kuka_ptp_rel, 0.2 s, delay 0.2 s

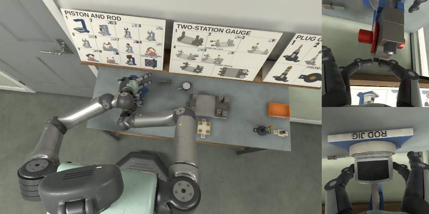R joints 64 5 -121 87 -5 -82 36, 562 59 56, 87 -1 -50, 0 100 0, 77, tips 0 -52 145, 23 78 145, 0 43 145, -23 77 145. L joints 37 23 -56 113 -23 -91 -1, 600 53 222, 75 8 -65, -14 99 -3, 10, tips 0 15 129, 23 -99 132, 0 -13 131, -23 -102 129. Torso joints 849. Base. Camera 156 -157 1307, 27 3 -96, 12 -99 0

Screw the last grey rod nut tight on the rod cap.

R: GRIP(61.9)
L: PTP_REL {A1 -0.56, A2 0.31, A3 0.76, A4 0.37, A5 -0.38, A6 0.94, A7 -0.84}
L: GRIP(5.1)
L: SET_middle({middle_x 0.0, middle_y 0.3, middle_z -0.1})
